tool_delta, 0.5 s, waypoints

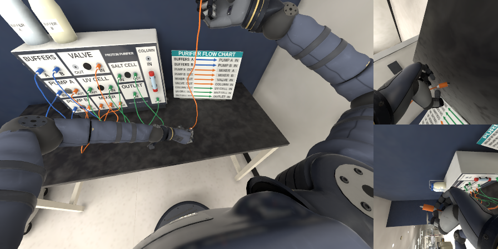R 24 16 428, -82 -49 -29, -50 37 78, 0, tips 17 36 107, 19 52 108, 7 44 65, -10 43 57, -22 41 52. L 4 556 397, 33 42 84, -77 -40 50, 18, tips 17 -24 107, 17 -69 108, 6 -44 74, -10 -40 66, -21 -39 59. Base. Head -22 52. Camera 599, 0 78 62, 100 0 0

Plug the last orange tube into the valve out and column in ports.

R501500500t501504498i500496498m500500499r500500499l500500500 L486487532509507509495t500497500i501507499m500500499r500499500l500499499 B500500499
